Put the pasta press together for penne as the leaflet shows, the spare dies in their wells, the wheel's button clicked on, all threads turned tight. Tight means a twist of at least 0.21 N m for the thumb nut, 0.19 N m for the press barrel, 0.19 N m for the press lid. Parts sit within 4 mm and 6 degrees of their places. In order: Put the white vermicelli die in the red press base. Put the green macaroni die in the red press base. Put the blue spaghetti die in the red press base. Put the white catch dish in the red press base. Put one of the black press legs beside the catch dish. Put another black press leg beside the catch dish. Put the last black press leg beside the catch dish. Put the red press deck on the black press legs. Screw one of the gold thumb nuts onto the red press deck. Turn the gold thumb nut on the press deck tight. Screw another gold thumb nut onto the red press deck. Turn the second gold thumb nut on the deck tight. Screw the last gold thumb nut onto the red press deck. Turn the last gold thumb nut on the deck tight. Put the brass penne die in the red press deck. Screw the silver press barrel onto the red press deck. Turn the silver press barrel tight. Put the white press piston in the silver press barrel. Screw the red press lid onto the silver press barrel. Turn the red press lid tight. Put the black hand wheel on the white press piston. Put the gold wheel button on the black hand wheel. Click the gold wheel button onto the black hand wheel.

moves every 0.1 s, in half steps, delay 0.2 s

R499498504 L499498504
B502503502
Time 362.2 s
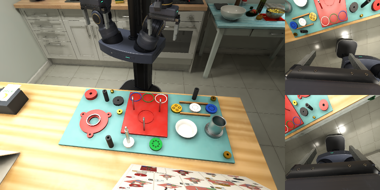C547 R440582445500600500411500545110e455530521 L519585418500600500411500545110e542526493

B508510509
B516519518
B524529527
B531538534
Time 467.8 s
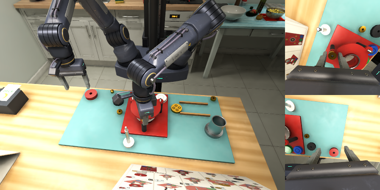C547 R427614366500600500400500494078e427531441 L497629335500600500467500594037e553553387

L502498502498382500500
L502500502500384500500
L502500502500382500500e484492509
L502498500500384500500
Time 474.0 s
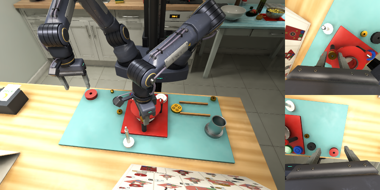C547 R427614366500600500400500494078e427531441 L497630335500600500444500583037e552552388

L502498502500380500500
L502498502500384500500
L502498502500382500500
L502500502498380500500
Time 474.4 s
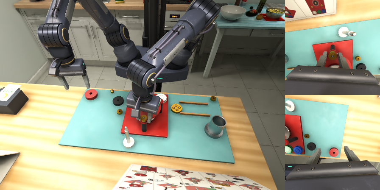C547 R427614366500600500400500494078e427531441 L497629335500600500401500513037e548549391

L502500502498382500500
L502498502500384500500
L502498500500388502477e484496509
L502498502500430500500
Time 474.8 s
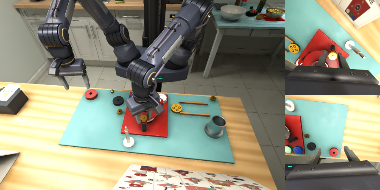C547 R427614366500600500400500494078e427531441 L497630335500600500426500433037e543547395

L502498502500474500500
hold
L504500503500500500500
hold
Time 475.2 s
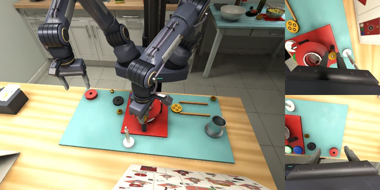C547 R427614366500600500400500494078e427531441 L497629335500600500450500414025e541547395

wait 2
L504500503500548500500
L504500503500598500500
L504500503500620500500
L504500503500624500500
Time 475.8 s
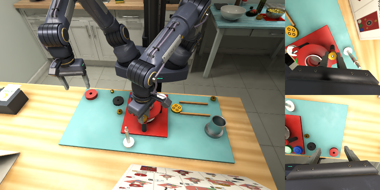C547 R427614366500600500400500494078e427531441 L497629335500600500425500434025e543547394

L504500503500622500500
L504500503500620500500
L504500503500622500500
L504500503500622500500
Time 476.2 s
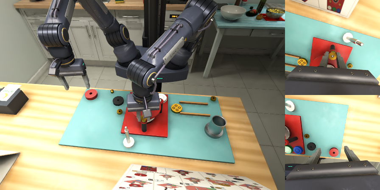C547 R427614366500600500400500494078e427531441 L497629335500600500401500516025e548549391

L504500503500622500500e523520478
L504500503500622500500
L504500503500620500500
L504500503500622500500
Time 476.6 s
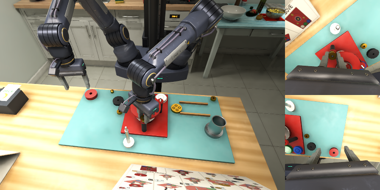C547 R427613366500600500400500494078e427531441 L497630335500600500449500586025e552552388

L504500503500622500500
L504500503500624500500
L504500503500624500500
L504500503500624500500
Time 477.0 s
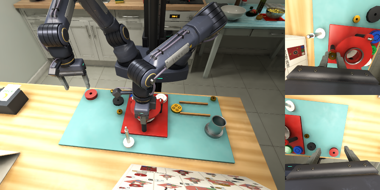C547 R427614366500600500400500494078e427531441 L497630335500600500533500594025e556555385

L504500503500620500500e514526482
L504500503500620500500
L504500503500620500500
L504500503500622500500
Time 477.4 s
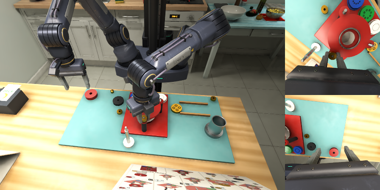C547 R427614366500600500400500494078e427531441 L497630335500600500594500535025e559560382

L504500503500622500500
L504500503500614500512
L504500503500572500500
L504500503500530500500
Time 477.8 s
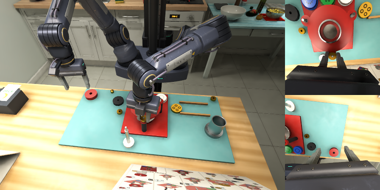C547 R427613366500600500400500494078e427531441 L497630335500600500588500452025e561563380

hold
hold
hold
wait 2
L500498502
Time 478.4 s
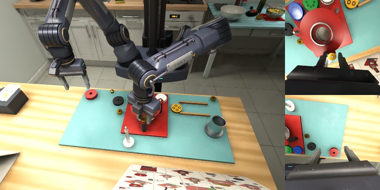C547 R427613366500600500400500494078e427531441 L497630335500600500581500441037e561564380

hold
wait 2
L502498502500454500500e496500499
L502498502500406500500
L502498502498384500500
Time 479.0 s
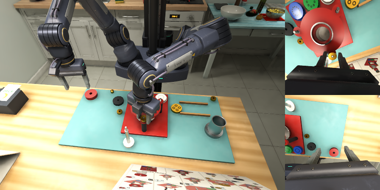C547 R427614366500600500400500494078e427531441 L497630335500600500582500443037e561563380

L502498502498384500500
L500498502500382500500
L502498502500384500500e489490506
L500498502500382500500
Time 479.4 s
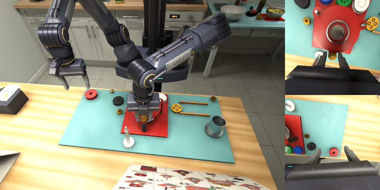C547 R427613366500600500400500494078e427531441 L497630335500600500598500521037e559559383

L502500502500382500500
L502498500500382500500
L502498502500382500500
L502498502500382500500
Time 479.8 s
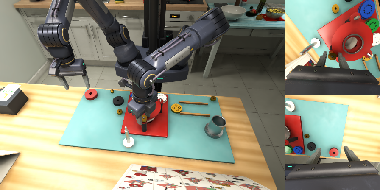C547 R427614366500600500400500494078e427531441 L497630335500600500549500587037e556556385

L502498502500382500500
L502498502500382500500
L502498502500384500500
L502498502500382500500e484490509
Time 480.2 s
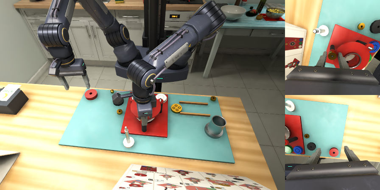C547 R427614366500600500400500494078e427531441 L496630335500600500476500597037e553553387

L502498502500382500500
L502500500500380500500
L502500502500384500500
L502498502498384500500
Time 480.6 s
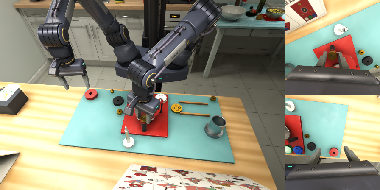C547 R427613366500600500400500494078e427531441 L497630335500600500407500537037e549550390

L502498502500382500500
L502498502500380500500
L502498500500382500500e480496508
L502498500500384500500
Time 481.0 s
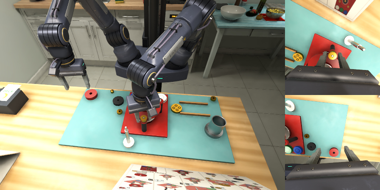C547 R427614366500600500400500494078e427531441 L497630336500600500411500455037e544547394

L502498502500382500500
L502500502500382500500
L502500502500390500477
L502498502500430500500
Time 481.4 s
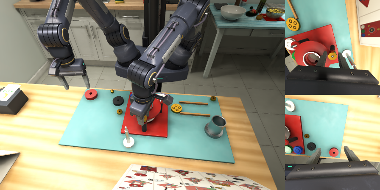C547 R427614366500600500400500494078e427531441 L497630335500600500474500403037e539546397

L502498502498472500500
hold
L502498500500500500500
hold
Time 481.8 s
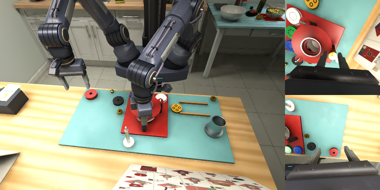C547 R427614366500600500400500494078e427531441 L497630335500600500516500401026e537545398

hold
hold
L502498502500546500500
L502498502500590500500
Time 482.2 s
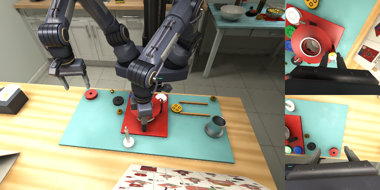C547 R427614366500600500400500494078e427531441 L497630335500600500516500401025e537546398

L502498502500612500500
L502498502500612500500
L502498502500612500500
L502498502500612500500e526512481
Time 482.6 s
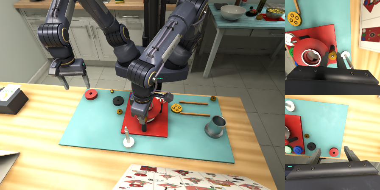C547 R427614366500600500400500494078e427531441 L497630335500600500456500410025e540546396

L502498502500610500500
L502500502500612500500
L502500502500612500500
L502500502500614500500
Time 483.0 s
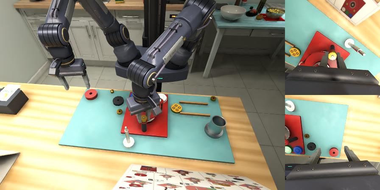C547 R427614366500600500400500494078e427531441 L497630335500600500402500479025e546548392

L502500502500614498500
L502500502500612498500
L502500502500612500500
L502500502500614500500
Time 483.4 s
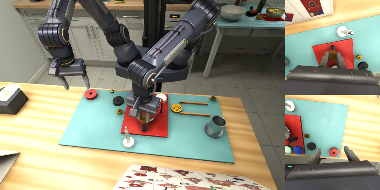C547 R427614366500600500400500494078e427531441 L497630335500600500417500556025e550551389

L502500502500612500500e518520481
L502500502500614500500
L502500502500612500500
L502500502500608500500
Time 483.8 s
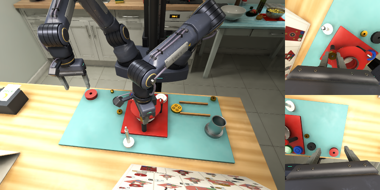C547 R427613366500600500400500494078e427531441 L497630335500600500475500597025e553553387

L501500504500598500500
L501500504500586500500
L501500504500566500500
L501500504500544500500
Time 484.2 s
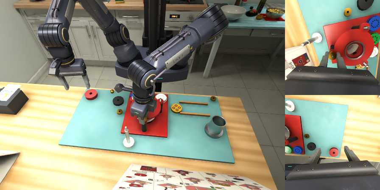C547 R427614366500600500400500494078e427531441 L497630335500600500553500585025e557557384

L501500504500524500500
hold
hold
L501500504500530500500
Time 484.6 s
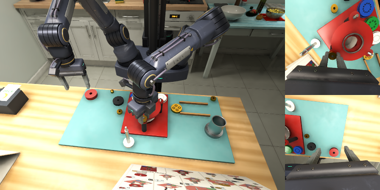C547 R427614366500600500400500494078e427531441 L497630335500600500569500572025e557557384

L501500504500554500500e506514491
L501500504500544500500
hold
hold
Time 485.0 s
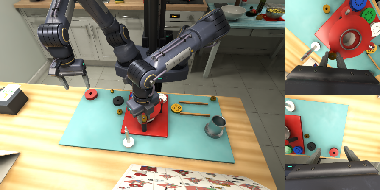C547 R427614366500600500400500494078e427531441 L497630335500600500585500553025e558559383

hold
L501500504500502500512
hold
hold
L502498502
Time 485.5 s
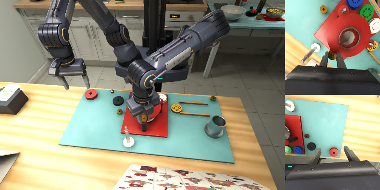C547 R427613366500600500400500494078e427531441 L497630335500600500586500552032e558559383

hold
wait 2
L502478502500494500500
L506456503500486500500
L528438514498476500500
